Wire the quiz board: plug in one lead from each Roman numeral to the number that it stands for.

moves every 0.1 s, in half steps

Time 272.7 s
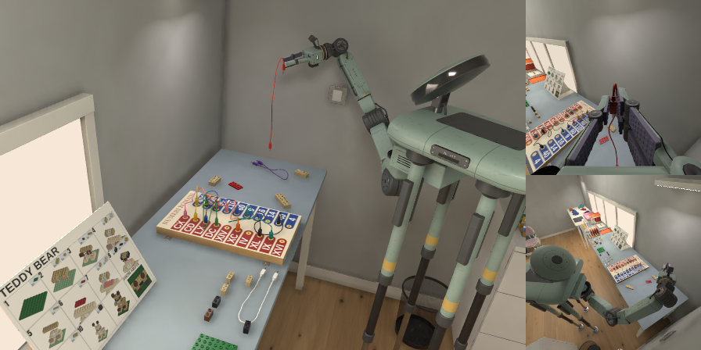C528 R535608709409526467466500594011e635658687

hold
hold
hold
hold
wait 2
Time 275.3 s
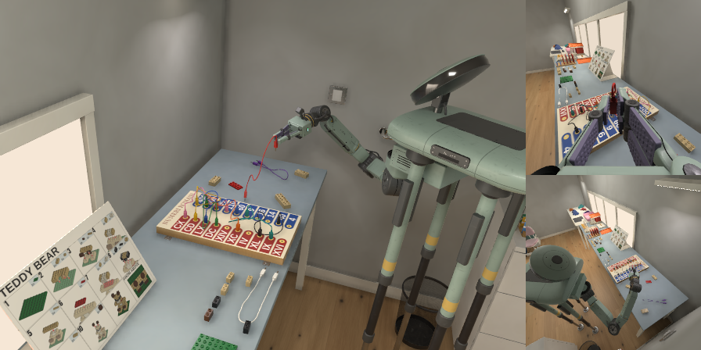C528 R530669639431526433430500572011e640713687

R533552398500472500500
R532550402500474500500
R532552400500474500500
R532552400500472500500
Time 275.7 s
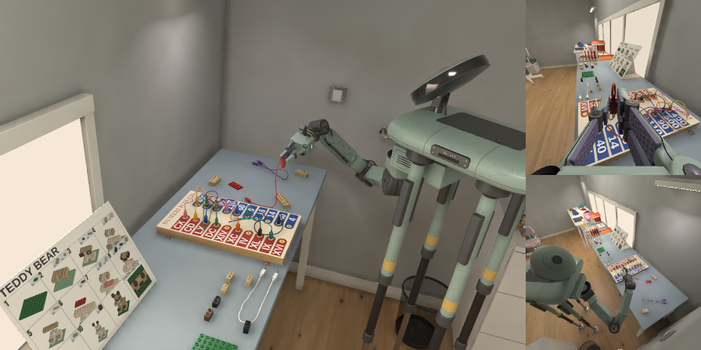C528 R537681618445525421418500557011e638723683

R531556404500472500500
R529566411501474497500
R524580423502476499500
R518592438500476500500
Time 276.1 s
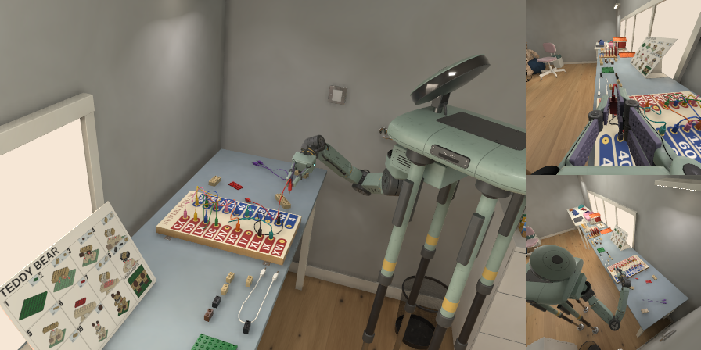C528 R542695599461526412409500540011e635733678

R511594463500482500500
R505592484502488499500
R501582497502492499500
R500568500
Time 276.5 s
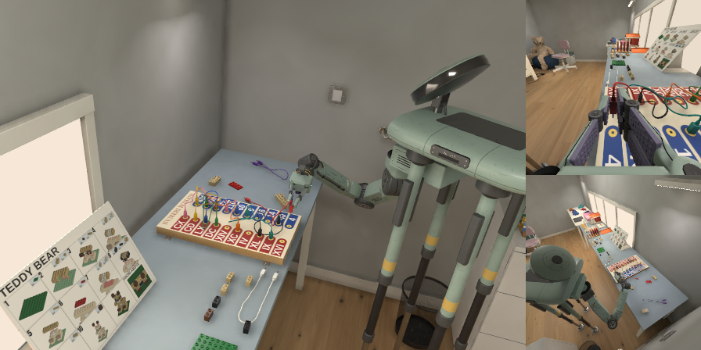C528 R544714594470525408405500531011e637745669

R498552501
R500534500
R501520502
R500510500
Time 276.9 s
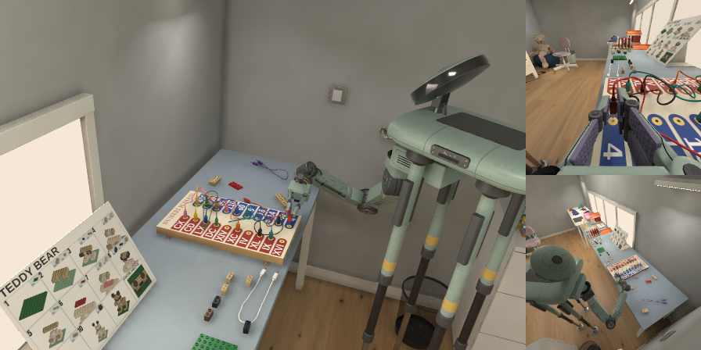C528 R544722594471525408405500530011e640749666

R498504501
hold
hold
hold
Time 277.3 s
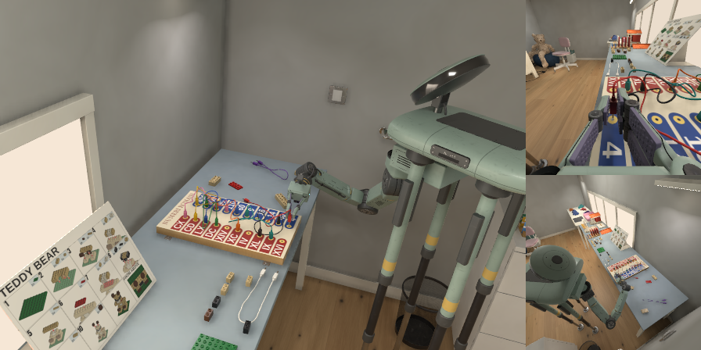C528 R544723594471526408405500530011e640749666

hold
hold
hold
R502502499
R502506499
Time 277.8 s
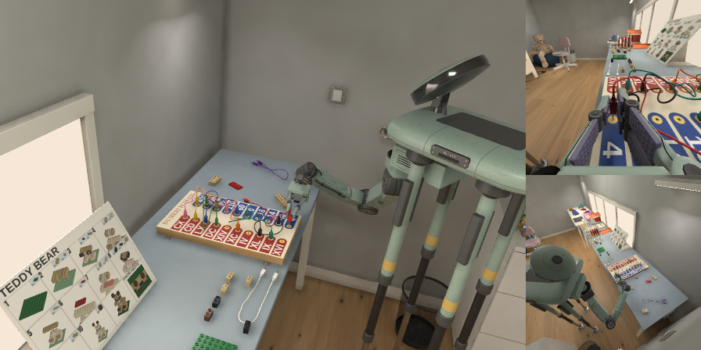C528 R544723594471526408405500530011e640749666

R502510499
R500512500
R500512500
R500512500
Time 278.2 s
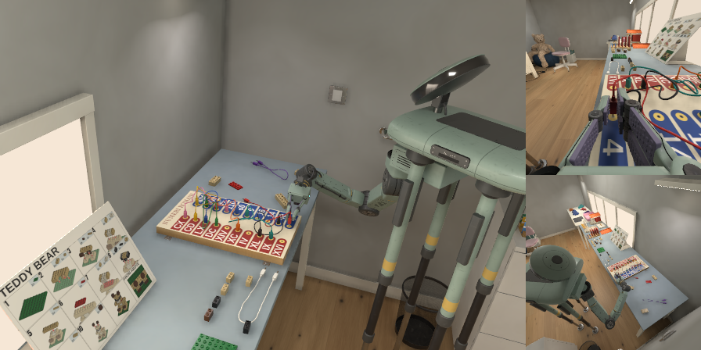C528 R544725593471525408405500530011e641750664

R500512500
R499514498502498499500
R499514498503498497500
R499516498503500497500
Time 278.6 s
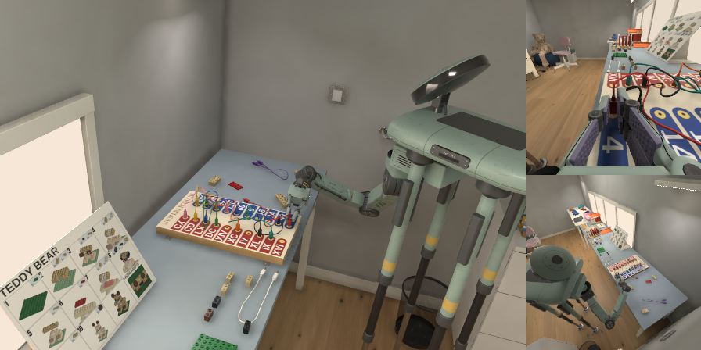C528 R544727593471526408405500530011e642750664

R499518498506500498500
R499520498
R499518498506500498500
R499524498507500496500
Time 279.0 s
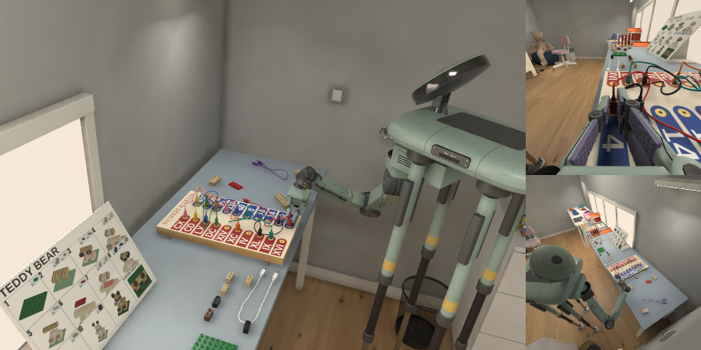C528 R544728593470526408405499530011e642751663

R499528496
R499534496509498495500
R499536496
R498502501499500498500
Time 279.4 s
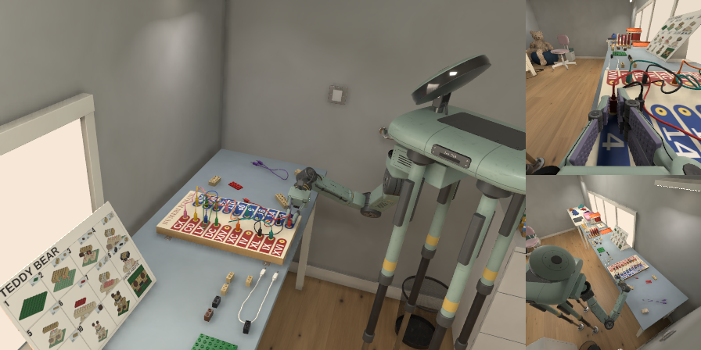C528 R544729593470526408405498531011e643751663

R497502499501498497500
hold
R499502498502500499500
hold
hold
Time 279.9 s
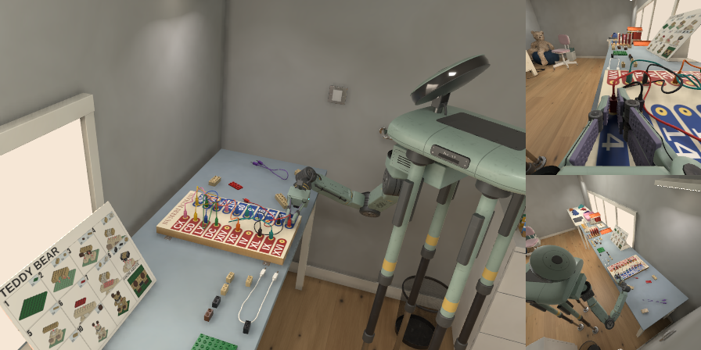C528 R544729593471527408405499530011e642751664

R499500498501500497500
hold
hold
R500500500502500499515
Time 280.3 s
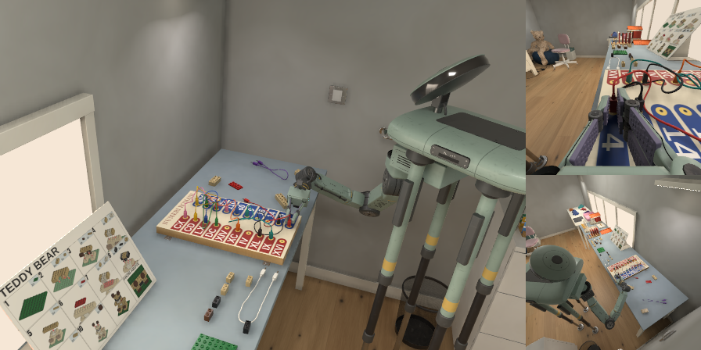C528 R544729593471528408405500530011e642750664

hold
hold
hold
hold
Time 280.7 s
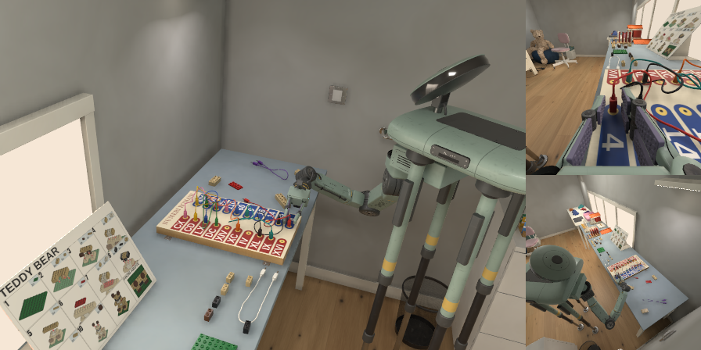C528 R544729593471528409405499530026e642750664

hold
R501498502
R504488511
R508472527502498499500
R510450545511494501500
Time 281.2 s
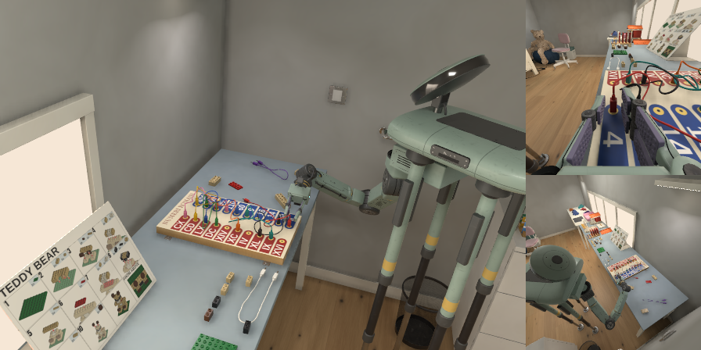C528 R545726596472529409404500530026e642748666

R507430555521492502500
R495418550530488503500
R482416537535486504500
R471426528535486504500
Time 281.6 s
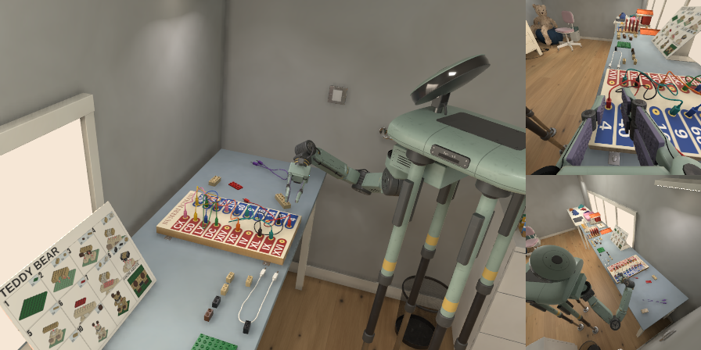C528 R544710606478547414403493521026e632727680

R463436528537486503500
R455454531537486503500
R452474534535486504500
R449486537535486504500
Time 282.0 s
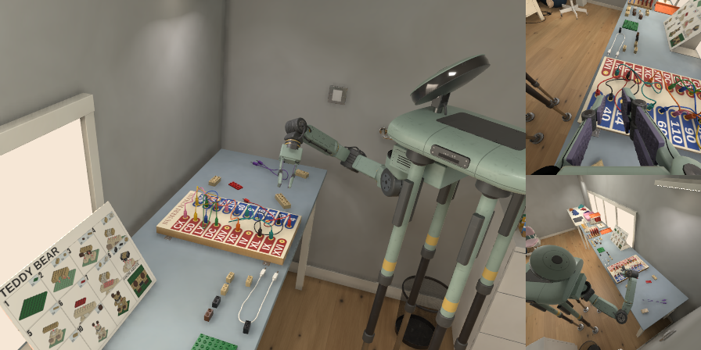C528 R535699613485567428401487508026e617704686

R451494536537486503500
R451498536537486503500
R451498536537486505500
R452500536537486505500
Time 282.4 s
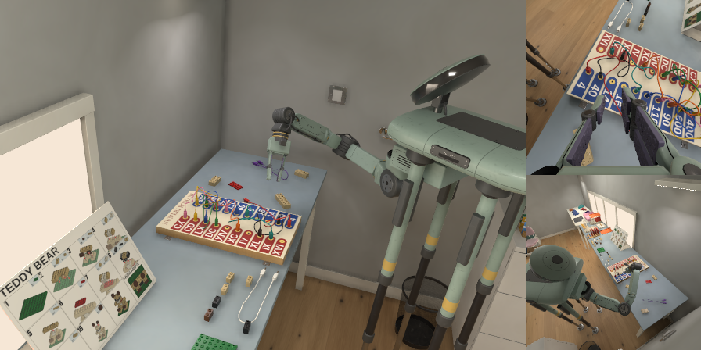C528 R525698620491584446401484493026e605688683

R452500534537486503500
R452500534537486503500
R452500534537488505500e469430474
R452510536537488505500e475426474
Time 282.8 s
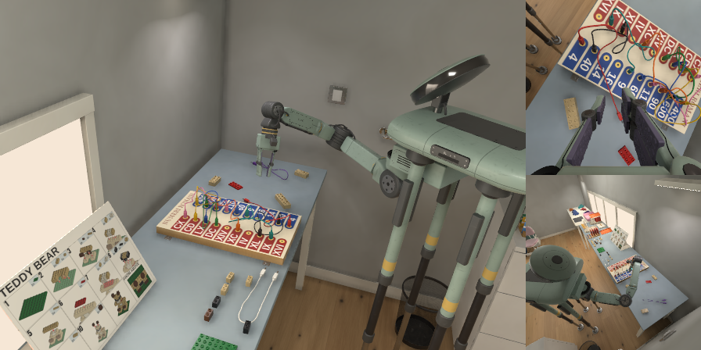C528 R515698628493595469403486479026e596675678

R452520536539486505500
R456542535537486505500
R461564529537486505500
R467580523537486505500
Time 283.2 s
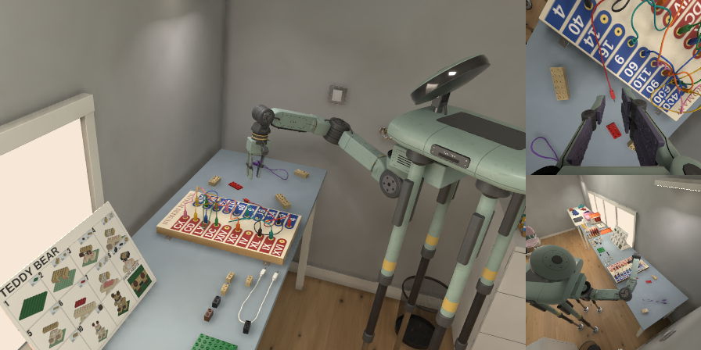C528 R505706635492600495407491466026e590668672

R476584516537486503500
R484584509535486504500
R491574505531488505500
R496556501522492504500
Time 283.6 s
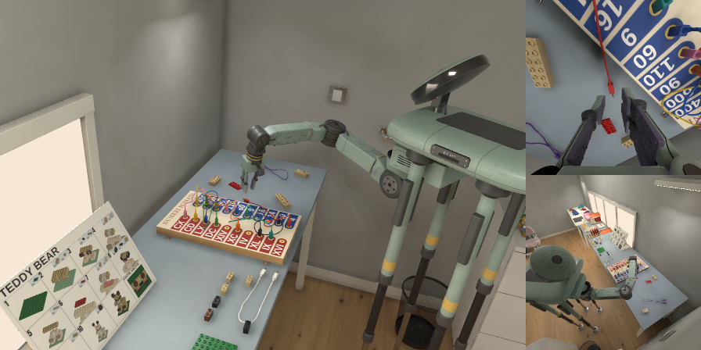C528 R501723637489598519411499455026e586669670

R500536500511496501500
R500520500
R500512500
hold
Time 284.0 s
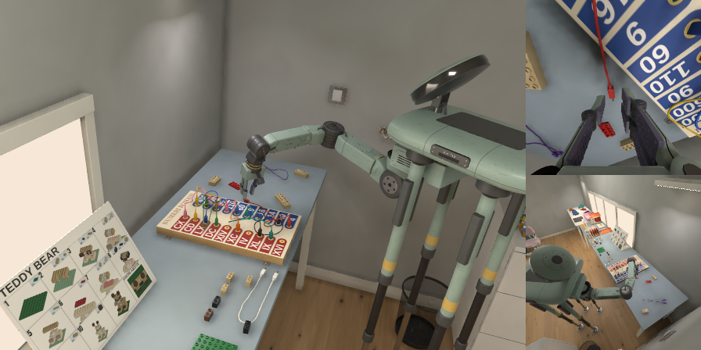C528 R501728637489596524411501454026e586671670

hold
hold
R504510501500490500500
R507522502498482501500
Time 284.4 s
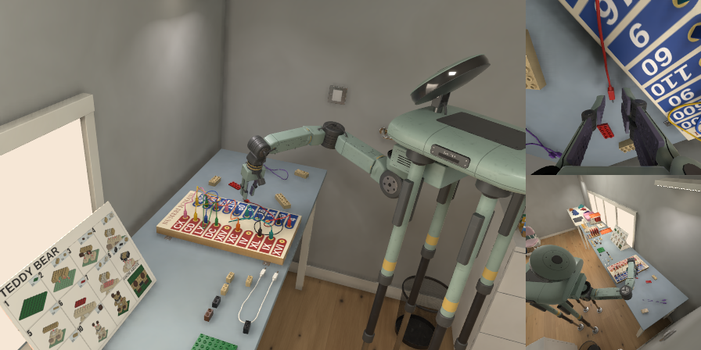C528 R502729637488597523413501451026e586671670

R506528505498478501500
R506526505498480501500
R503528501501488502500
R503530501
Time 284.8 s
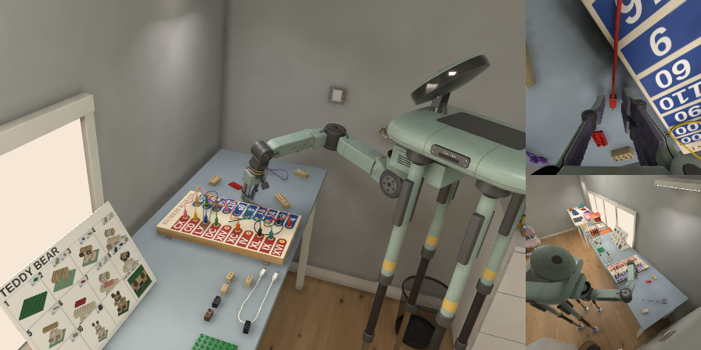C528 R503735638484596521420500440026e589674673

R500522500500498500500
R500512500
hold
hold
R500502500500500500474
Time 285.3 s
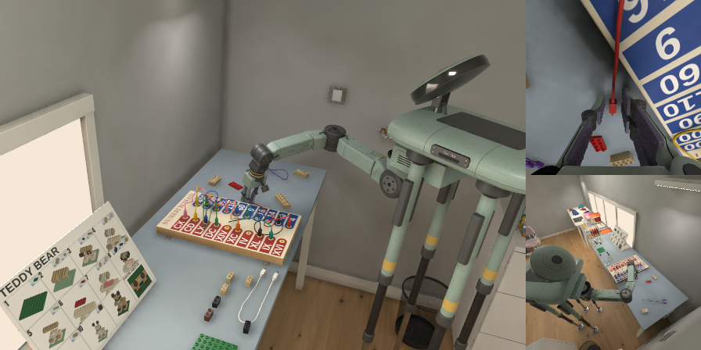C528 R503738638484597521420500440026e589676673

hold
hold
hold
R500500500
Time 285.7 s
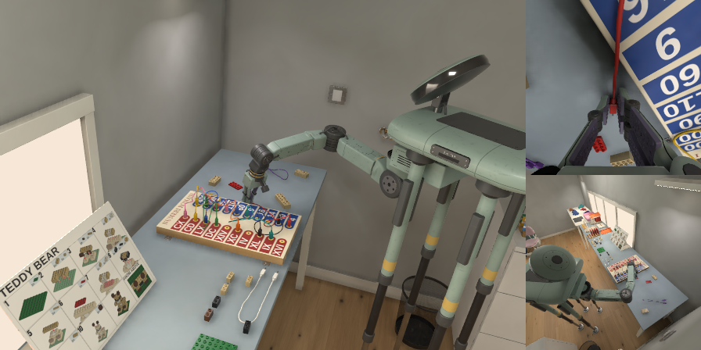C528 R503738638484597520420500440012e589676673

hold
hold
hold
hold
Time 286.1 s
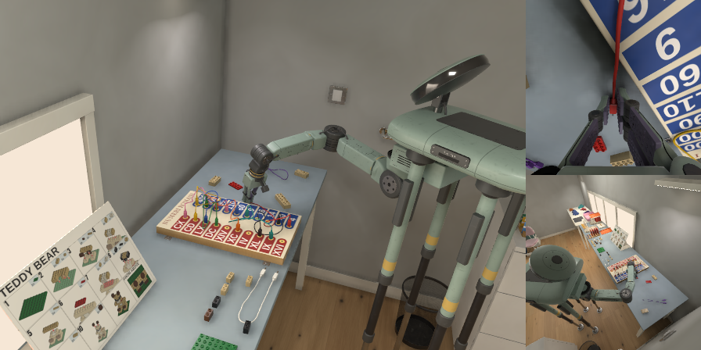C528 R503738638484597521420500440011e589676673

hold
R500486500
R500470500497502499500
R501448497489508497500
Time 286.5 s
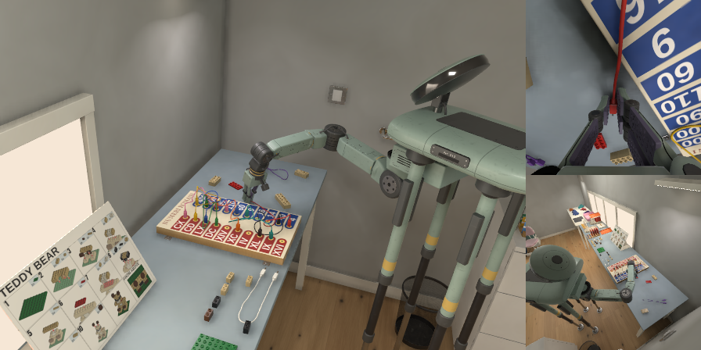C528 R503735638484597520420500440011e589674673

R500432494479514498500
R499420484472516496500
R498412473469518495500
R498412461467520496500e491492492
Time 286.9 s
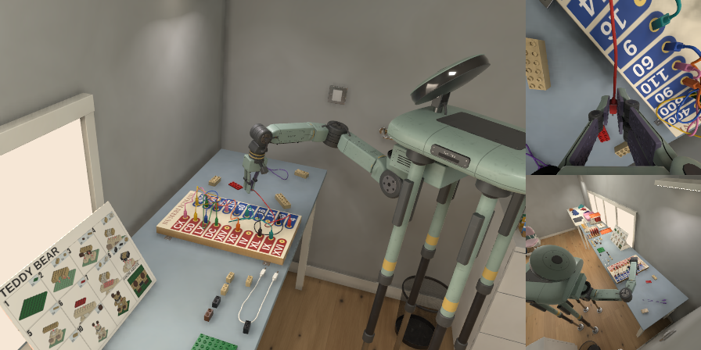C528 R503719635488599503414491450011e590671673

R500414452467520496500
R502422445467520496500
R502430439467520496500
R503452436467520496500
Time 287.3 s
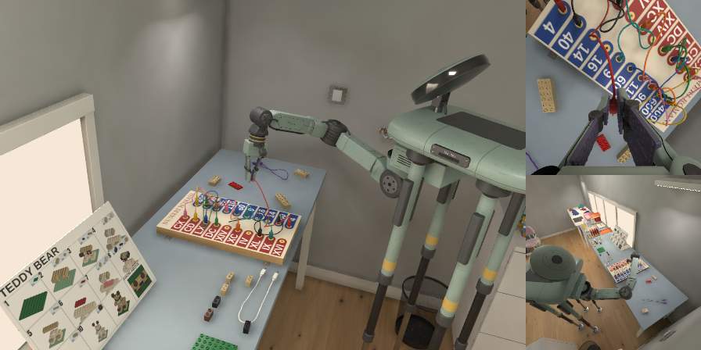C528 R503702623490598481407484467011e588669671

R501470437467520496500
R501488435465520496500
R503496434465520496500
R504502438467518496500
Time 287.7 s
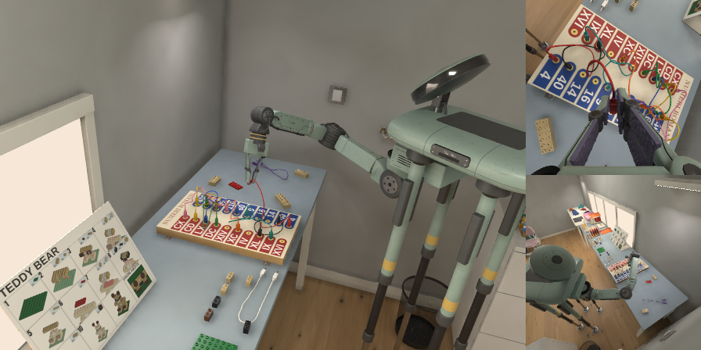C528 R503698609488591460403481485011e587674671

R503502436467520496500
R503504436467520496500
R503504436465520496500
R503504436465518496500
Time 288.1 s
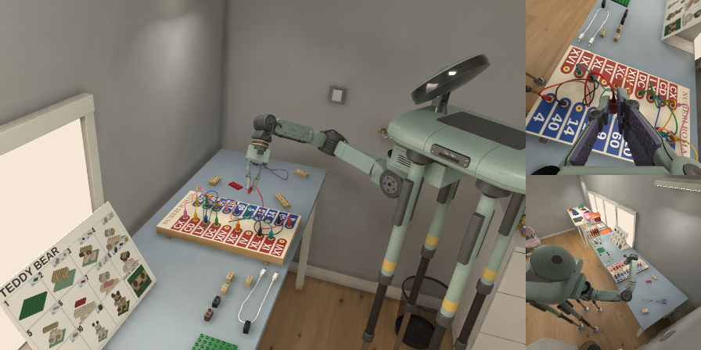C528 R504698596484579441402483504011e587683672

R503506436467518496500
R504516438467520496500
R504530446467520496500
R503550457465520496500
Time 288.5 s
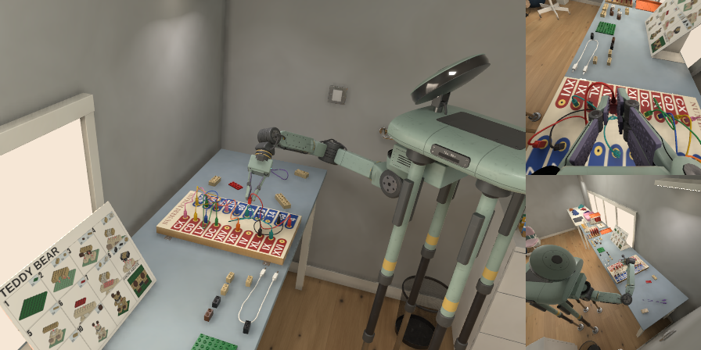C528 R504702583476564427403489522011e590695674

R502564466465520496500
R504572478467518496500
R504570486472516496500
R503556495482512497500
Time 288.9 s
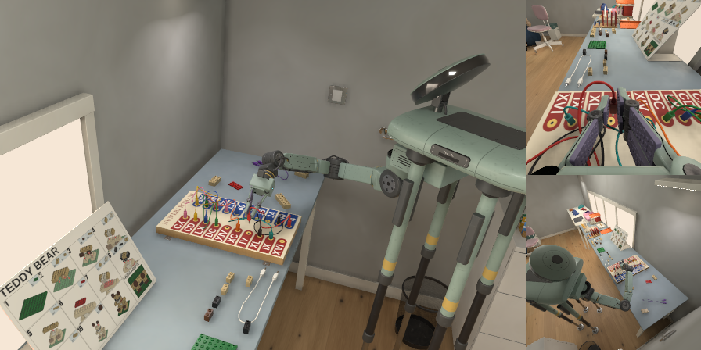C528 R505716578468546418407498536011e598715674

R501540497491506499500
R500522500
R500510500
hold
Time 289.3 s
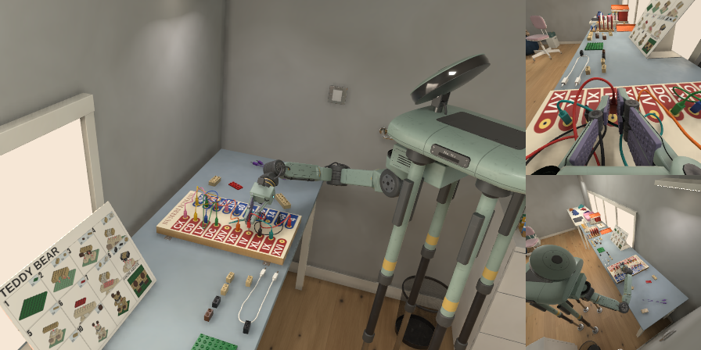C528 R505722577466543417408501538011e601720673

R500502500
hold
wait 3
R499504498504500499500
R499508496506500498500
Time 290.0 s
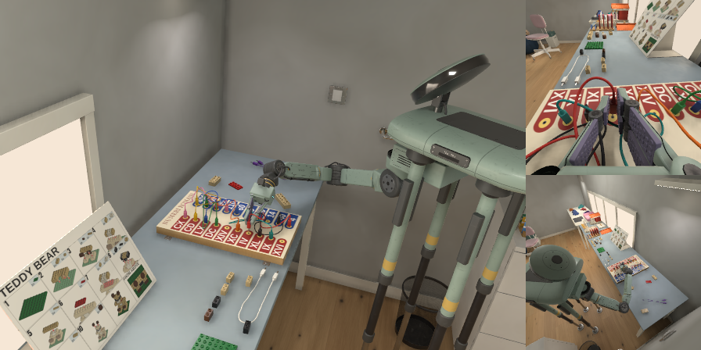C528 R505722577466544417408500538011e600720673

R499510498
R500512500
R500512500
R500512500502500499500
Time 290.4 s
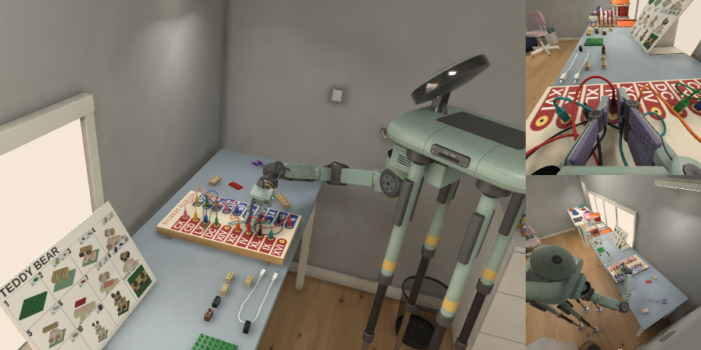C528 R505724577466546418408500538011e600720673

R500512500
R500514500
R500518500504500499500
R500518500
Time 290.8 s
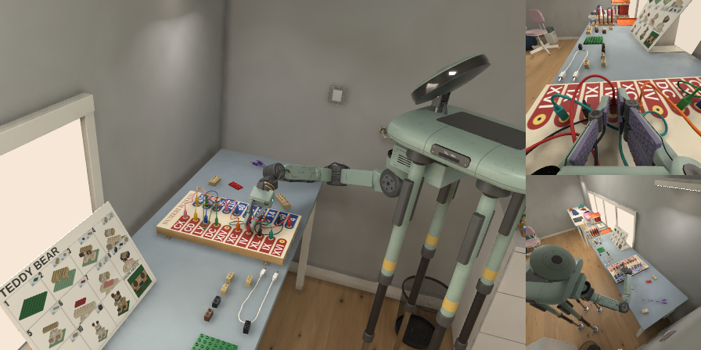C528 R505726577466546418408500538011e600720673

R499518498505500496500
R499524498505500496500
R499526498
R499530498505500496500
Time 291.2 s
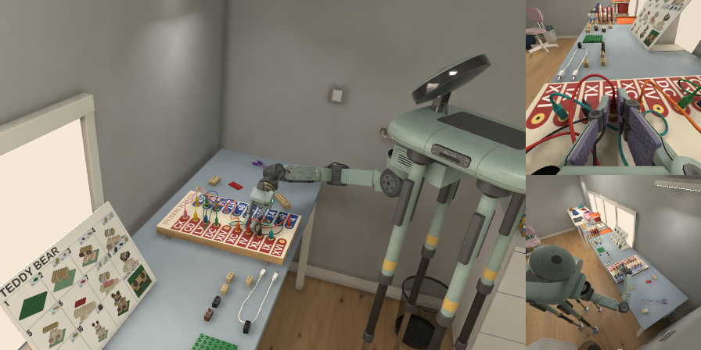C528 R505727576466547419408500539011e600720673

R497532499507500496500
R498502501500500500500
hold
R498502501501500497500
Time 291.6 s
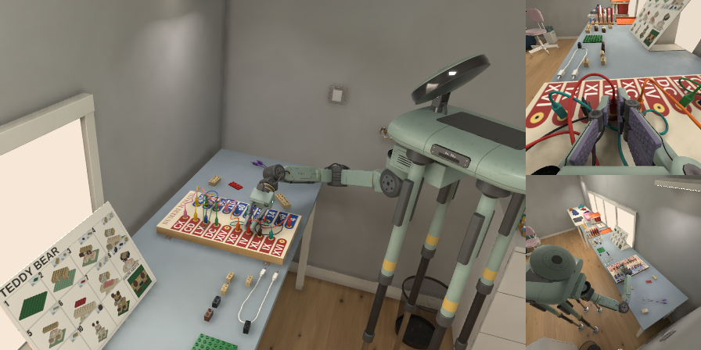C528 R505728577466546418408500538011e601721673

hold
hold
hold
hold
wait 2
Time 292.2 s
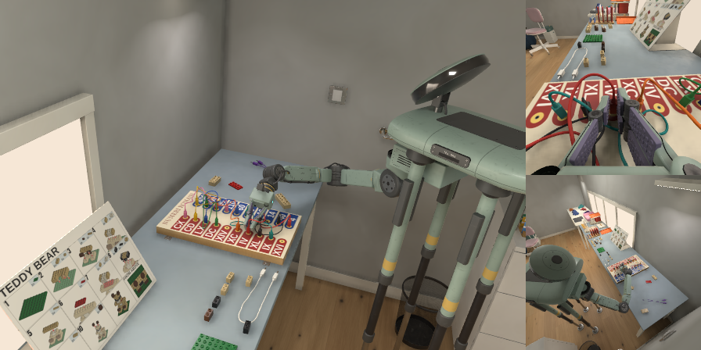C528 R505728577466547418408500539011e601721673

R500502500502500499515
hold
hold
hold
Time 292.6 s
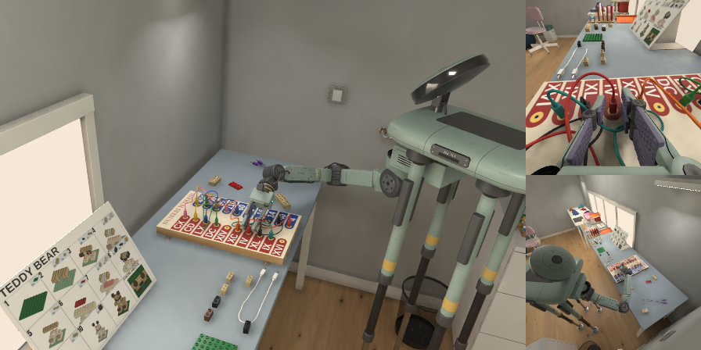C528 R505728577466547419408500539026e600720673

hold
hold
R502492506
R508478518502500499500
R514460538506496500500
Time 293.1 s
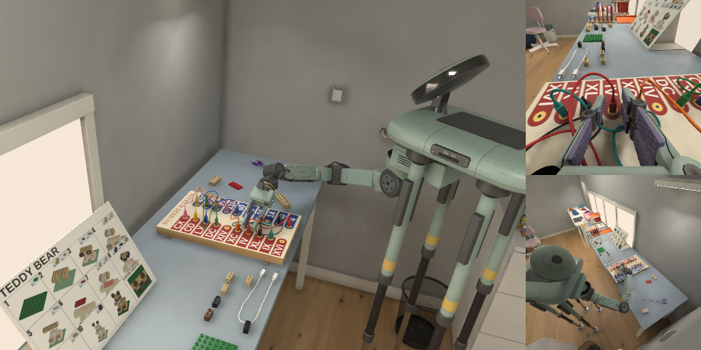C528 R506726578466548419408500539026e601719674

R520440557511492501500
R516424566518488503500
R511416568521486502500
R505420570524484503500
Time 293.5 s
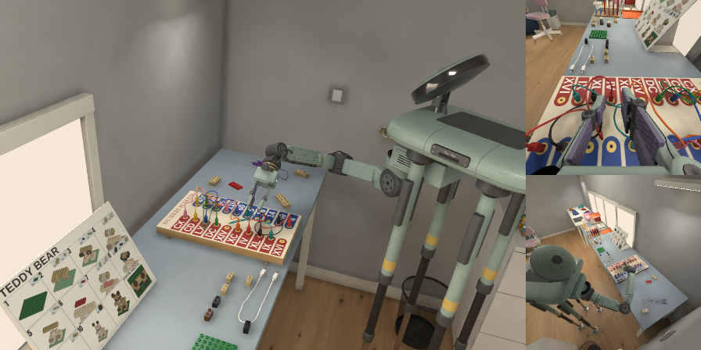C528 R509711591471556423405495532026e602707679

R504428579524484503500
R503446591524484503500
R502466602524484503500
R502484606523486501500
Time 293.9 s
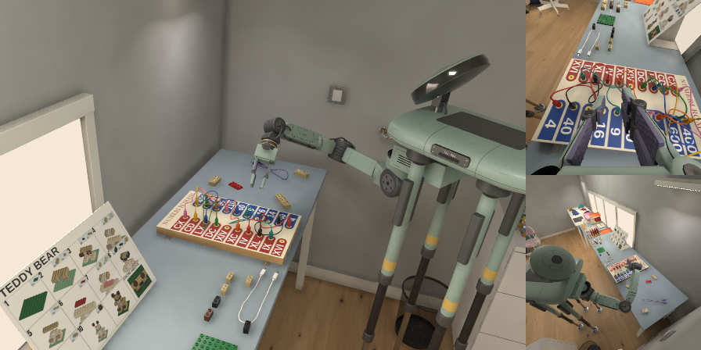C528 R510699610478569431403488519026e601692681

R502494606523486501500
R503496610524484503500
R504498606524484503500
R502498608526486502500
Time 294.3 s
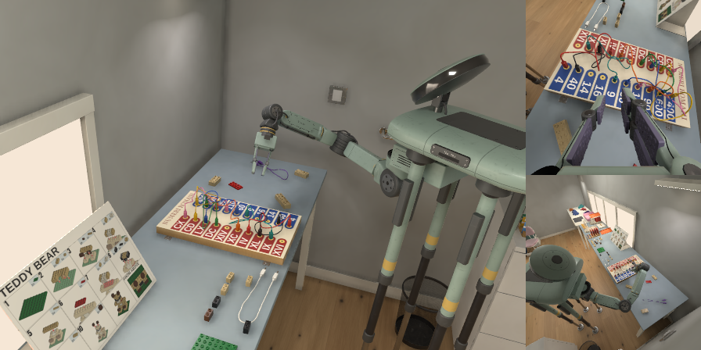C528 R511698633484579441401484506026e603685682

R502498608526486502500
R504500608526486502500
R505500610526484502500
R504500608526484502500
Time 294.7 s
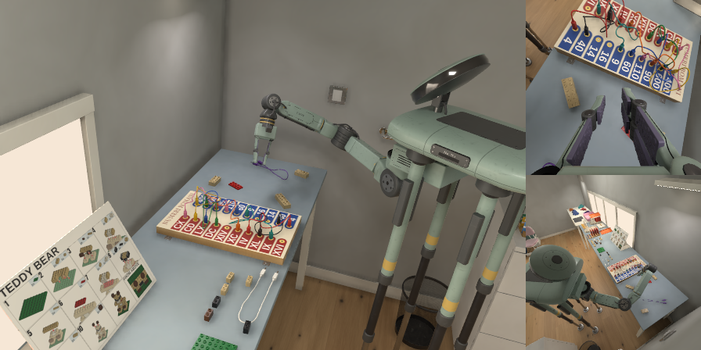C528 R512697655488588454402482492026e603677682

R502500608526486502500e500450494
R504500606526486502500e502450493
R505498611526486504500e502460493
R505500610526484504500
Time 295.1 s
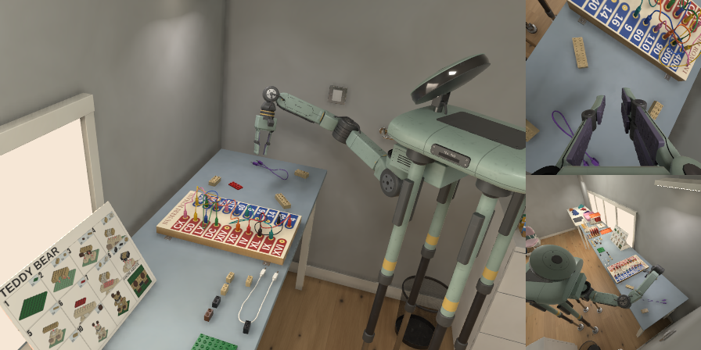C528 R513696678490595469404483478026e603668680

R503502610526484502500
R502500606524486503500
R505500610526486504500
R504506608526486504500
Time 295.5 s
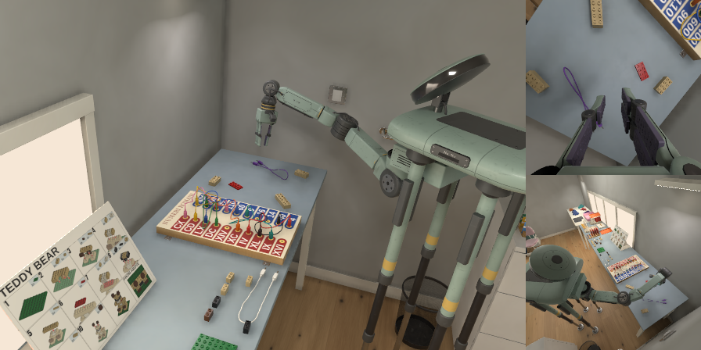C528 R514696701491598485407486465026e600664678

R502516608526484502500
R502534602526484502500
R503552596526486504500
R504570587526486504500
